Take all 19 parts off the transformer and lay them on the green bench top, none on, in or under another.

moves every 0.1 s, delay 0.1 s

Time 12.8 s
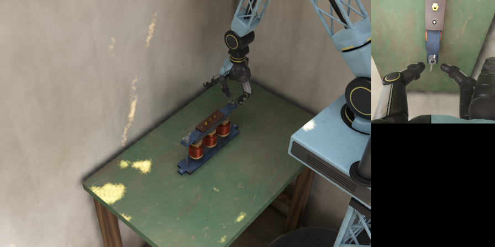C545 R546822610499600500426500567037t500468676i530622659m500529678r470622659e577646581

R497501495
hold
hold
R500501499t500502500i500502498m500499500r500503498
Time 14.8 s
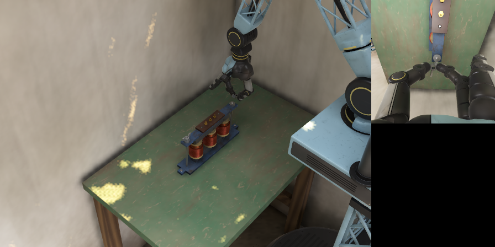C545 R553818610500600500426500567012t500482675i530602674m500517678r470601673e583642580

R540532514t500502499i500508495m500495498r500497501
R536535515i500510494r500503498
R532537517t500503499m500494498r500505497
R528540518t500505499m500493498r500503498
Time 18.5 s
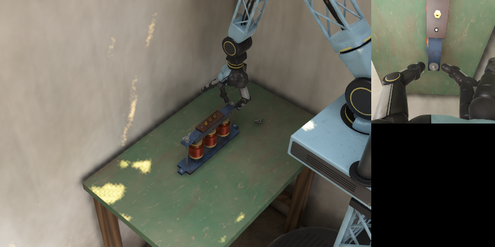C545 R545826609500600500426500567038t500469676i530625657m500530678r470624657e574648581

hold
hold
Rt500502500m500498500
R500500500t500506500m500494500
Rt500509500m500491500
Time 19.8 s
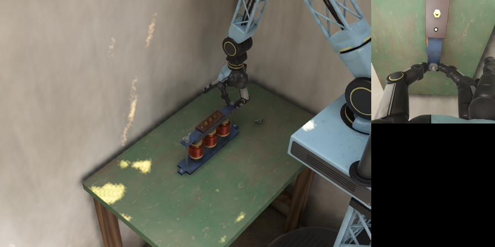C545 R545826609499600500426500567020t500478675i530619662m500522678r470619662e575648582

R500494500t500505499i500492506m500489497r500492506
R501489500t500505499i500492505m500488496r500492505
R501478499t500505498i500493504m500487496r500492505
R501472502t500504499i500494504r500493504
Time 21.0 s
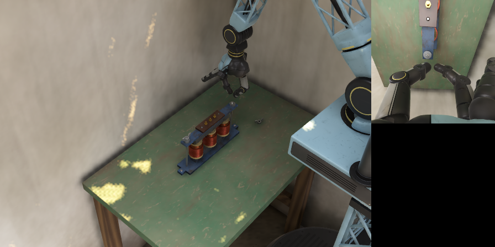C545 R546818617500600500426500567006t500483675i530624658m500512677r470623658e580645582

R500495496t500493501m500509501
R500493493t500490501m500511501
R500497488t500488500m500511500
R500503483t500490500m500509500r500502498
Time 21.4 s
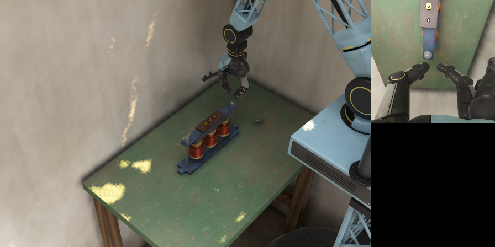C545 R546817615500600500426500567022t500476676i530624657m500522678r470623659e580643579

R500510485
R499514491
R500517497
R500517499
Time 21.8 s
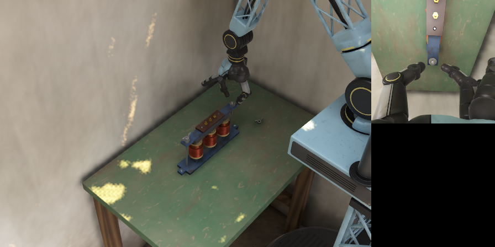C545 R545820610500600500426500567037t500469676i530624657m500529678r470623659e578644579

R500514500
R500511499
hold
R500502500
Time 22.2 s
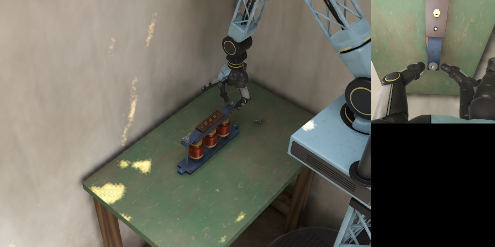C545 R545826610500600500426500567038t500468676i530624657m500529678r470623659e575649582

Rr500503497
hold
Rt500503500m500498500r500502498
Rt500507500m500494500
Rt500510500m500491500
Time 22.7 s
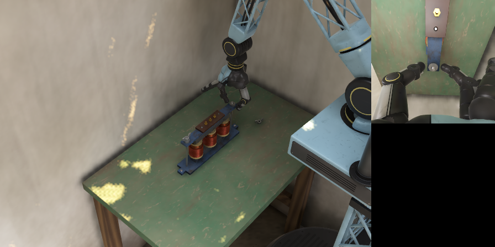C545 R545827610500600500426500567037t500468676i530624657m500529678r470622659e574649582

Rt500511500m500489500
Rt500501500m500499500
Rt500502498i500498502m500495497r500502499
Rt500502498i500493506m500494497r500499501
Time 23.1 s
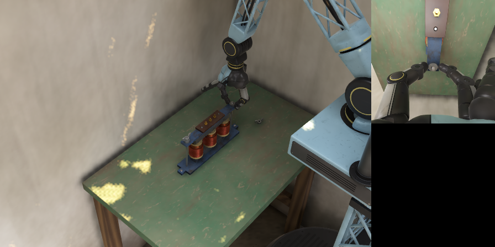C545 R545826610500600500426500567024t500476677i530624657m500524679r470622660e574649582

R500499500t500506498m500491497r500497502
R500498500i500493505m500493499r500495504
R501497500i500494504
R500496500i500494504m500493498r500494505
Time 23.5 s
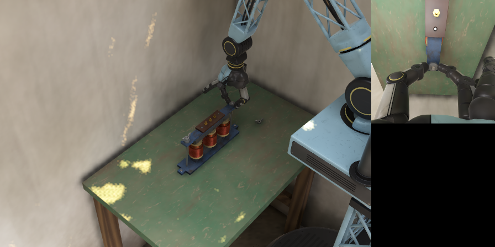C545 R545826610500600500426500567019t500478675i530618663m500520677r470619662e575649582

R500493500t500505499i500493505m500492498r500493505
R500487500t500506498i500493504m500490497
R500476500t500507498i500493505m500490497r500496503
R500473505t500508497i500492504m500488496r500494504
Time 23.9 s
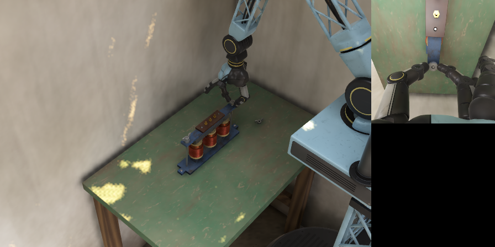C545 R545822610500600500426500567017t500479675i530608669m500519677r470611668e578645579

R501489522t500509497i500493504m500487495r500493504
R503511538i500492504r500495503
R506527545i500494503r500495503
R509532541i500495503r500494503
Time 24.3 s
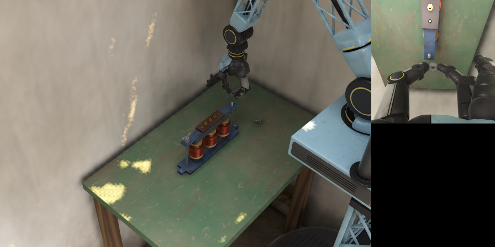C545 R546819617500600500426500567017t500479675i530601673m500519677r470605671e580645582

R513535536
R514538534501500500500
R515541530i500498501r500496502
R515543525
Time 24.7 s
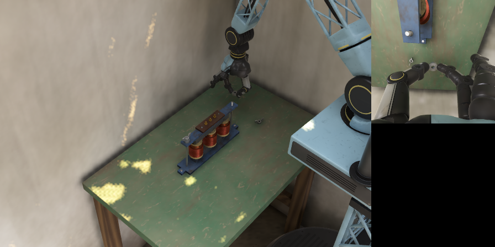C545 R550833633500600499426501567017t500479675i530596676m500519677r470599674e580658597

R514546518
R511547514
R506544508
R503536503
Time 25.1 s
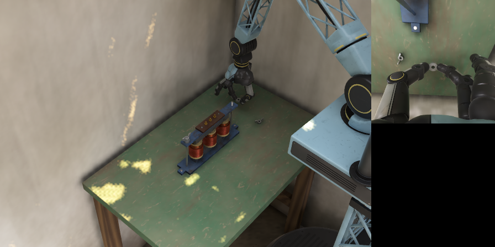C545 R556851642500600499426501567017t500479675i530595676m500519677r470597676e579674610

R501524500
R500514500
R500505500
hold
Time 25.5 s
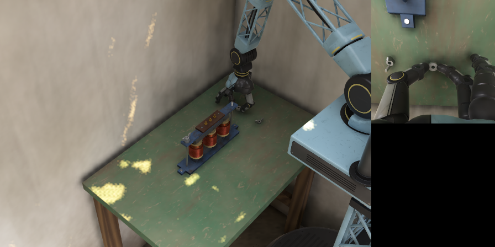C545 R556863643500600500426500567017t500479675i530595676m500519677r470596676e577684614

hold
hold
R500501500t500506498m500492497r500499500
Rt500501500m500498500r500499500
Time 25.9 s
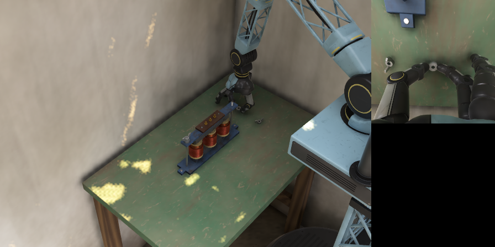C545 R557863643500600500426500567017t500479675i530595676m500519677r470596676e577684614

R500501500t500499500m500501500r500501500
Rr500501500
R500497500t500499500
R500492500t500499500m500501500
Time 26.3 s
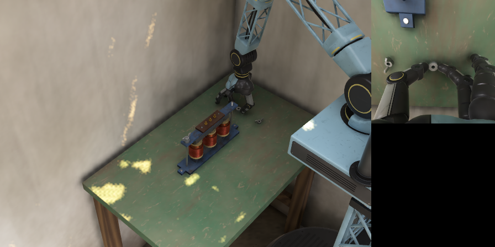C545 R557863643500600500426500567020t500477676i530595676m500521678r470597676e577684614

R500477499t500496500m500504500
R500462498t500492500i500512494m500508500r500511494
R500448494i500517491m500507500r500519488
R500444489i500520487r500520487
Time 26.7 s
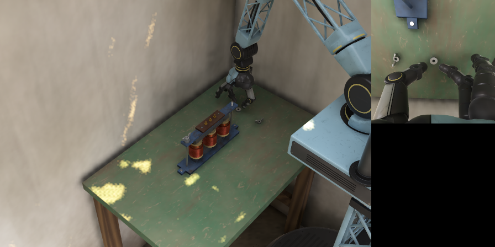C545 R556852642500600501426499567030t500473676i530601674m500526678r470602673e579677611

R496445480i500517487r500515489
R491450471i500513490r500511491
R485458462i500509493r500507494
R479465457r500505496
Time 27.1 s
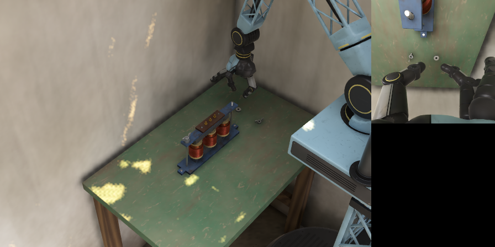C545 R553829631499600501426499567036t500469676i530623658m500529678r470622659e582653594

R474472454
R471477453i500501499
R468481452
R467484452
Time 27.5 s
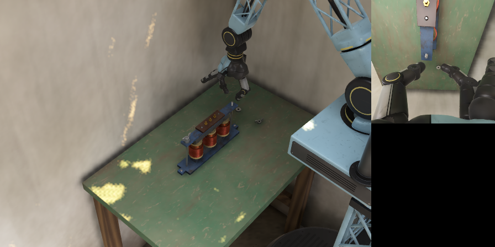C545 R542818612500600501426499567036t500469676i530624657m500529678r470625657e577644578

R466486452
R465488452
R464490453
R463492453
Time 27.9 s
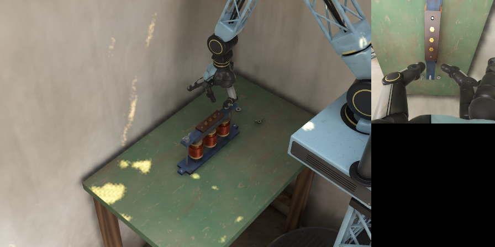C545 R527813592500600500426500567036t500469676i530625657m500529678r470625657e569641562

R462494453
R462495453
R461497454
R462500456
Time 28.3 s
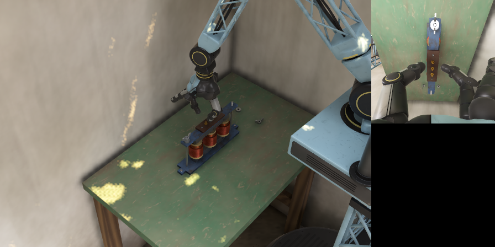C545 R514811575500600500426500567036t500469676i530625657m500529678r470625657e564641552

R466506461
R472510468
R484511481
R495509493
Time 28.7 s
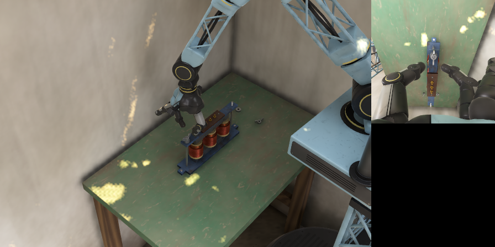C545 R500814560500600500426500567036t500469676i530625657m500529678r470625657e556644541

hold
R500501501
hold
hold
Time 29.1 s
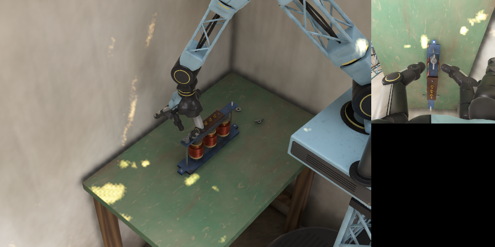C545 R500816559500600500426500567036t500469676i530625657m500529678r470625657e554646541

R499508502
R499516505
R501518511
R502513518
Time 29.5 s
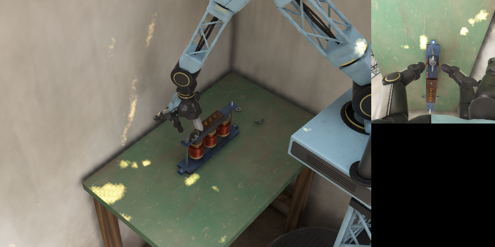C545 R499820561500600500426500567036t500469676i530625657m500529678r470625657e552648542

R495506525
R484502526
R472500515
R467500498
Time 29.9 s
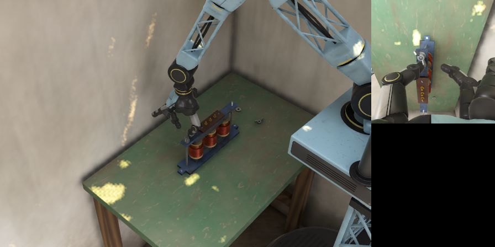C545 R496822570500600500426500567039t500467676i530625657m500529678r470625657e550653548

R476499479
R491499466t500502500
R513499469
R529499481
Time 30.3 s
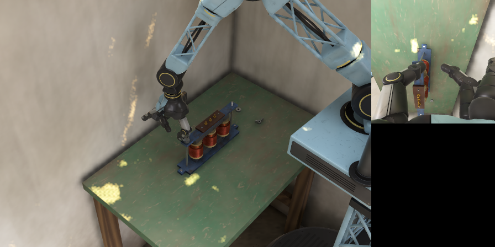C545 R490822561500600500426500567034t500471675i530625657m500529678r470625657e546654542

R532499504
R526500521t500497500
R507500531
R488500530t500498500
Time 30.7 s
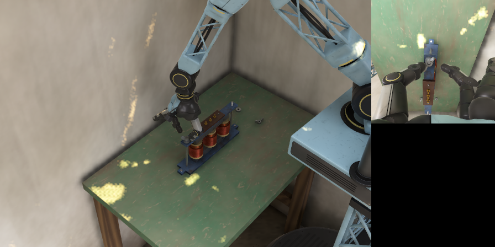C545 R499822566500600500426500567038t500468676i530625657m500529678r470625657e550651546

R472500515
R467500497
R477499478t500503500
R492499465
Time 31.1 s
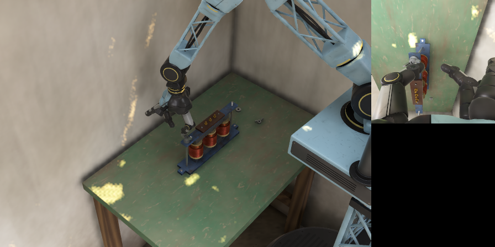C545 R490822569500600500426500567039t500467676i530625657m500529678r470625657e548655548

R514499469t500501500
R529499483
R532500506
R524500523
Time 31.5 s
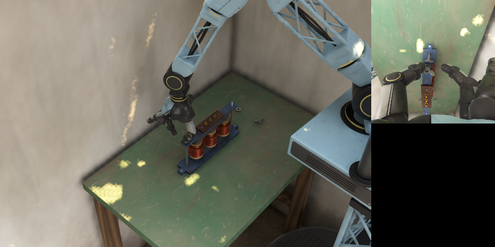C545 R497822560500600500426499567035t500471675i530625657m500529678r470625657e549651542

R505500531t500498501
R485499529
R471499514
R467500495
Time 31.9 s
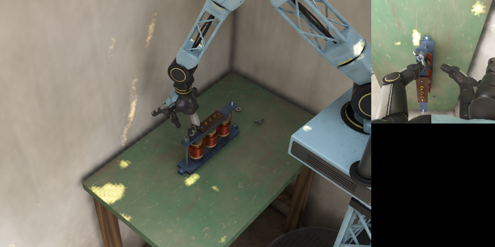C545 R494821570500600500426500567039t500466677i530625657m500529678r470625657e549653548

R478500476t500503499
R494499466
R515499471
R530499485
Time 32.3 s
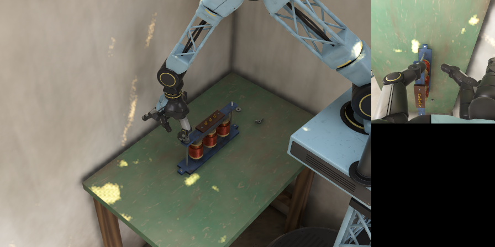C545 R489821561500600500426500567034t500471675i530625657m500529678r470625657e547654543

R531500507
R523500524t500497500
R503500531
R484499529t500498500
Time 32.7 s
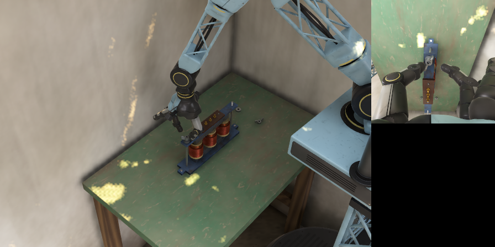C545 R499821565500600500426500567037t500468676i530625657m500529678r470625657e550650544

R470499512
R467500493t500502500
R479500475t500504500
R496499466
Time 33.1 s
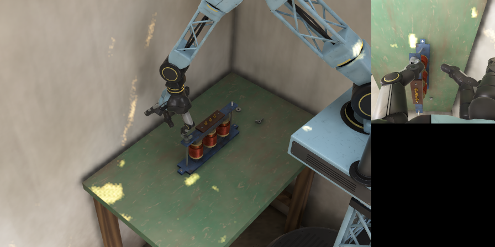C545 R489821568500600500426500567039t500467676i530625657m500529678r470625657e548654547

R517499472
R531499486
R532500508
R522500525t500497500
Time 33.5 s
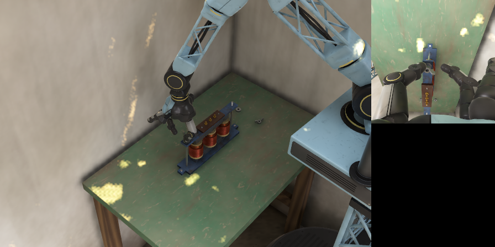C545 R496821560500600500426500567034t500471676i530625657m500529678r470625657e549651541

R502500532
R483500528t500499500
R470500510
R469500490t500501500
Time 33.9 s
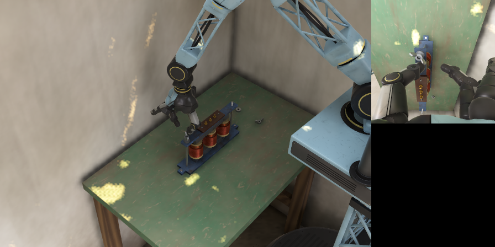C545 R493821571500600500426500567038t500468676i530625657m500529678r470625657e549653548

R482500473
R499500468
R519499476
R531499490
